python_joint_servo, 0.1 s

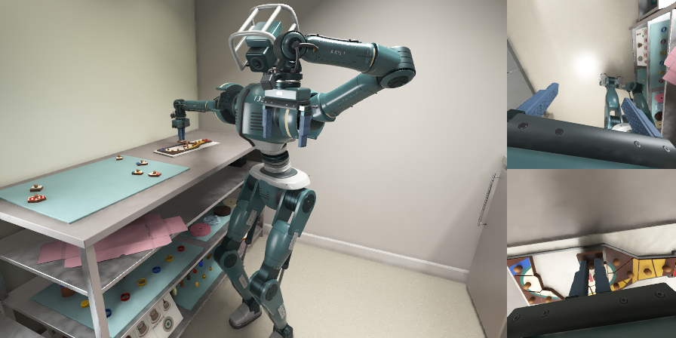R joints 107 124 -101 61 -100 88 6, 19 -771 919, 0 0 -100, -93 -36 0, 11. L joints 9 120 11 114 126 -95 27, 318 375 1180, 0 0 -100, 0 -100 0, 110. Torso joints 414. Base. Camera 837 860 1335, -62 -71 -32, -76 65 3
right.servo_j([1.863, 2.171, -1.756, 1.057, -1.740, 1.544, 0.109])
right.gripper.move(0.011)
left.servo_j([0.156, 2.100, 0.199, 1.998, 2.200, -1.655, 0.468])
left.gripper.move(0.110)
torso.move(0.414)
base.move(0.000, 0.000, 0.000)

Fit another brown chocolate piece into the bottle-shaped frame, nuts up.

right.servo_j([1.878, 2.170, -1.791, 1.048, -1.735, 1.518, 0.106])
right.gripper.move(0.009)
